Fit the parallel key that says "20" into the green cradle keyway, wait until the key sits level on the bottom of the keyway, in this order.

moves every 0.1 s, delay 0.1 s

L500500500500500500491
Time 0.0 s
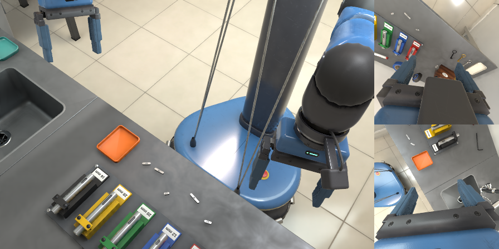C555 R440637389501589455419474447094e498608465 L540637313486597480597509475094e584607391

L495501504500496502500
L487503509500491505481
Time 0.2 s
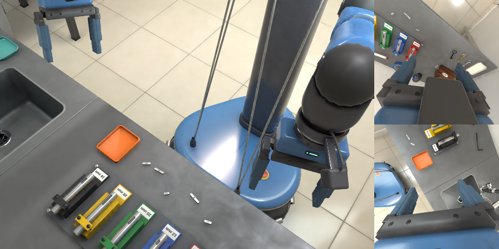C555 R440637389501589455419474447094e498608465 L540637313486597479597509476094e584607391

R499499501 L477506515501485509500
L469508521501479512487
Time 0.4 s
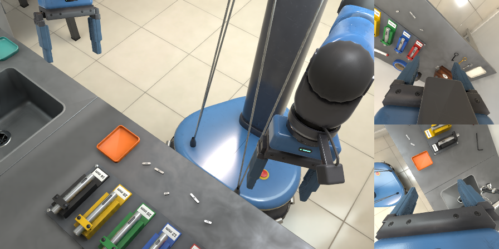C555 R440637389501589455419474447094e498608465 L535639317481596478598516489075e585608394

R499500502 L465509524502476513500
R498500502 L465511524504476513491
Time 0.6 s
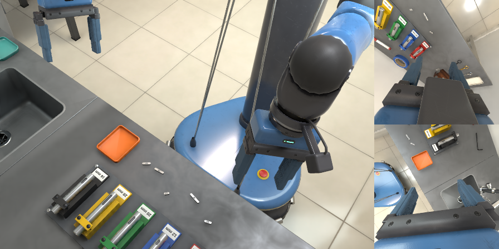C555 R440637389501589455419474447094e498608465 L529641320478594476597523503065e586608396

R498500502 L465512524506476513500
R498500502 L465512524507476513490
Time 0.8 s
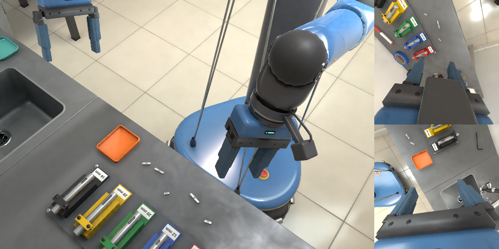C555 R440637390501589455419474447094e498608465 L521643326473593474592532521056e586608399

R498500502 L464513523508476513500
R498500502 L465514523509477512491
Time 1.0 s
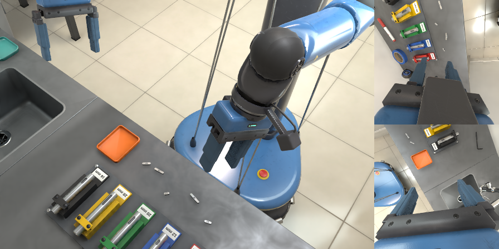C555 R439637390501589455419474447094e497608465 L513646331469591474583539540046e587609401

R498500502 L465513523510477511500
R498500502 L465513523511476511490
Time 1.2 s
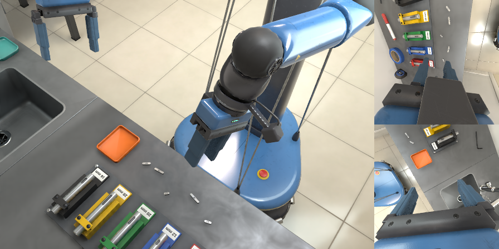C555 R439637391501589455419474447094e497608465 L505649336466590474570543557037e586609402

R498499502 L466514523512476510500
R498499502 L467515522513476509491
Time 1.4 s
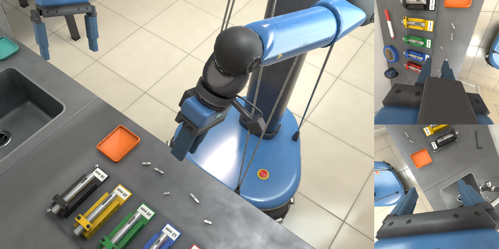C555 R438637391501589455419474447094e497608465 L497652341463590475555542572027e584608401

R498500501 L468515521513476508500
R498500501 L469514520514476507500
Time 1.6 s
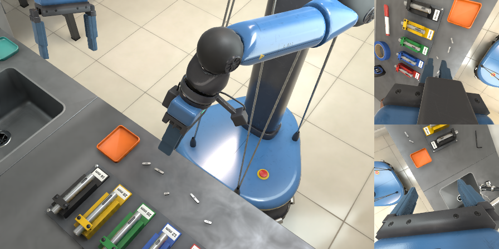C555 R438637392501589455419474447094e497608465 L489656346462590477537538585018e581608400

R498500502 L473513518514477505500
L479511514513479503500
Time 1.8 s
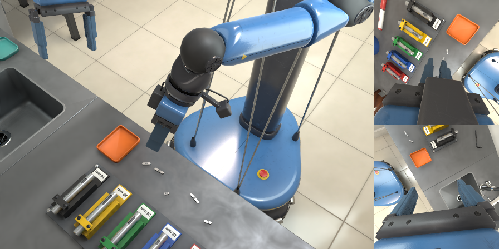C555 R437637392501589455419474447094e497608465 L482659350461590479519530594018e577607399

R499500501 L486509509511482501500
L493506505508487499500
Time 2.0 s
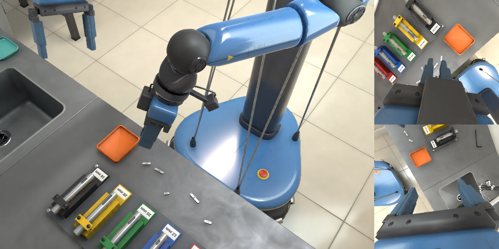C555 R437637392501589455419474447094e497608465 L478662353464591482501519598018e571606398

L498503502504493499500
hold
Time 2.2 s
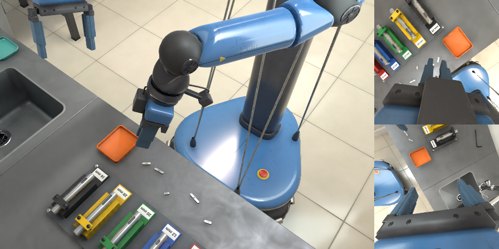C555 R437637392501589455419474447094e497608465 L477663353466592483495516599018e570605397

L500499500
hold
